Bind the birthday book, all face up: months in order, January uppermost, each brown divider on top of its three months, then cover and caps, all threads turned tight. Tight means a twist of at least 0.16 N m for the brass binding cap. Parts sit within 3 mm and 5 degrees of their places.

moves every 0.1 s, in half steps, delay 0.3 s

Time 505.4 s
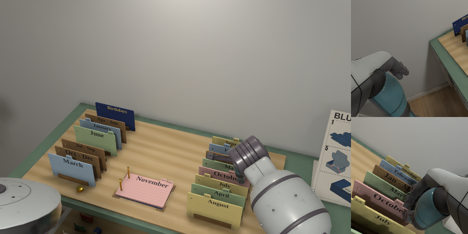C537 R555716458503600508534491593000t522549652i534568654m509568654e588687323 L325688499500600499478499402119t521513652i530370654m506370654e261708411

R453400518496500500500e494456570
R447426519485502505500e490460590
R442460522471502509500
R443490523463504510500
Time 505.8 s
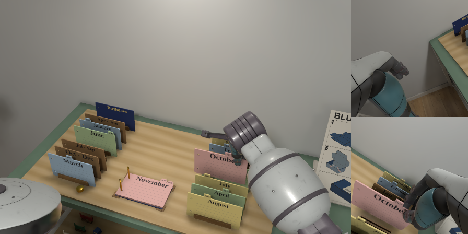C537 R549696460503600508535491593000t522549652i534568654m509567654e588680332 L325688499500600499478499402119t521513652i530370654m506370654e261708411

R447506524460504509500
R450514520460504509500
R449514518461504511500e468464586
R451514517463504510500e467464578
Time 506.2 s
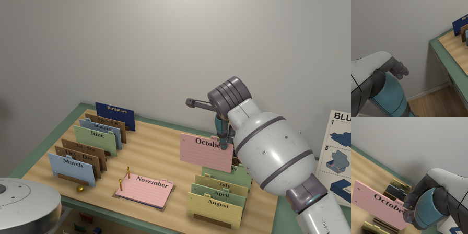C537 R538686463498600491536509593000t522549652i534568654m509567654e585672351 L325688499500600499478499402119t521513652i530370654m506370654e261708411

R452514519462504508500e464468577
R450516520460504509500e462478578
R450518520461504511500
R450518520463504510500
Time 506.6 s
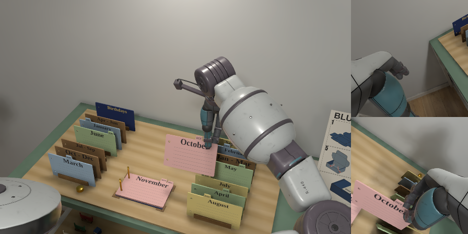C537 R527689466490592463537538585000t522549652i534568654m509567654e579665370 L325688499500600499478499402119t521513652i530370654m506370654e261708411

R451518517463502510500e456486572
R450518516461502511500e451468563
R450518516461504511500e451474561
R455524516463504510500e451482561
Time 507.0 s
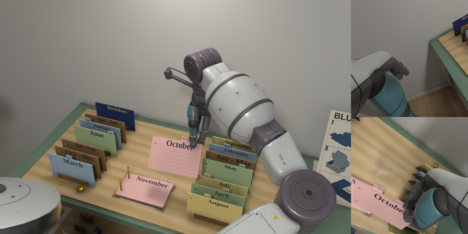C537 R516692469482577439536563569000t522549652i534568654m509567654e571662386 L325688499500600499479499402119t521513652i530370654m506370654e261708411

R461534515463504510500e450478555
R467540515461504511500e446470550
R470546511461504511500e444476551
R474552510463504510500e440478553
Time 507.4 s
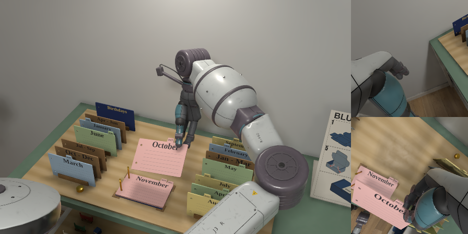C537 R505696471476556420531582548000t522549652i534568654m509567654e560657400 L325688499500600499479499402119t521513652i530370654m506370654e261708411

R476554511463504510500e432476554
R478554510465504509500e422474556
R482552508468504508500e417474554
R487546506478504505500e441490539
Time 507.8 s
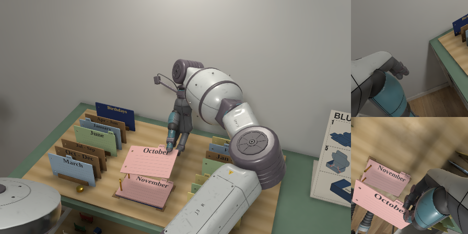C537 R498704473470528409525594521000t522549652i534568654m509567654e548652411 L325688499500600499479499402119t521513652i530370654m506370654e261708411

R495542502490502502500
R500532500
R502516499500500500500
hold
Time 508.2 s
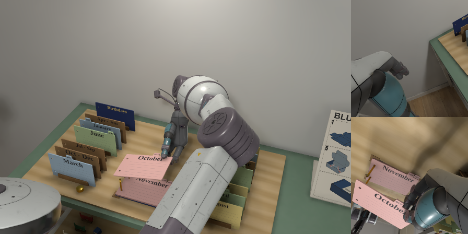C537 R494714475466505406520598498000t522549652i534568654m509567654e533648422 L325688499500600499478499402119t521513652i530370654m506370654e261708411

hold
hold
hold
hold
